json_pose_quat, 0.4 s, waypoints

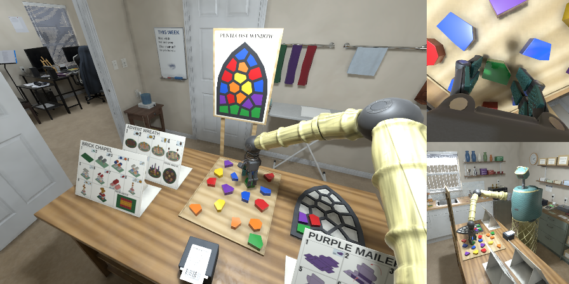R 844 -202 918, 0 0 -100, 98 21 0, 70. Base. Head 0 33. Camera 139 -1 1627, 83 0 -55, 0 -100 0
{"arm": {"position": [0.844, -0.202, 0.918], "rotation": [0.002, 0.627, 0.779, 0.001], "gripper": 0.070}, "base": [0.000, 0.000, 0.000], "head": [-0.003, 0.584]}

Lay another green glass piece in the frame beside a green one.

{"arm": {"position": [0.845, -0.202, 0.897], "rotation": [0.003, 0.627, 0.779, 0.001]}, "head": [-0.001, 0.584]}
